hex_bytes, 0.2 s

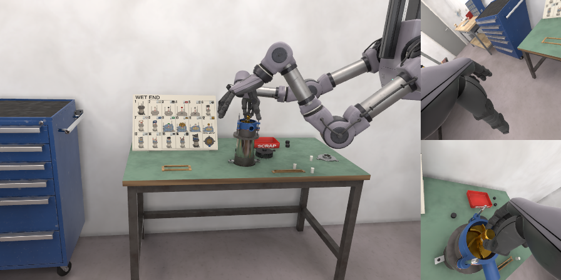R 209 390 1681, -1 100 1, 59 0 80, 19, tips 13 30 124, 22 64 125, 5 64 125, -12 42 56, -28 39 51. L 106 240 1040, 0 100 0, 98 0 -19, 96, tips 15 12 123, 26 -105 124, 5 -106 125, -16 -106 122, -40 -102 103. Base. Camera 653, 1 30 95, 100 -4 0

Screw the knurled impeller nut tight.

7FD7FB8047FF7FD714F0D7E278B8207FD82D80F80082E812800800800800800800800800800800800800000800800800800800800800800800800800800800800800800800800
